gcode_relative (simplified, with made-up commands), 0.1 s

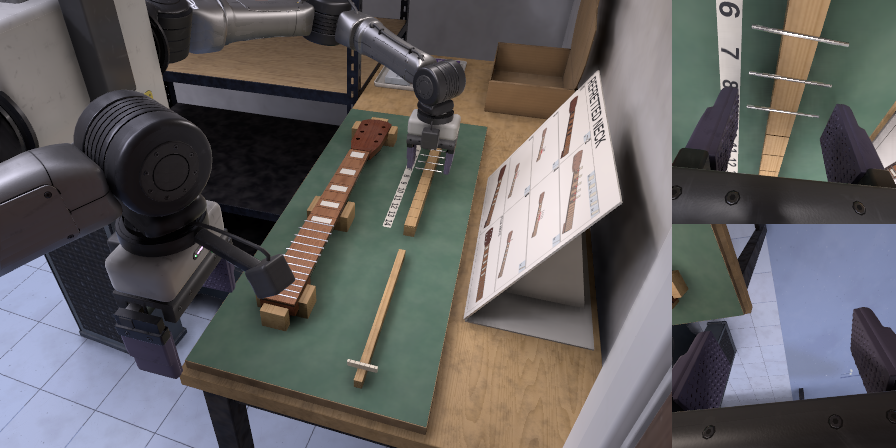R 380 -301 274, 0 0 -100, 0 -100 0, 94. L 518 372 63, 0 0 -100, 100 -3 0, 64. Base. Camera 606 -572 638, -23 75 -62, 96 29 -1

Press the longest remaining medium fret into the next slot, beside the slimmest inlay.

G4 P0
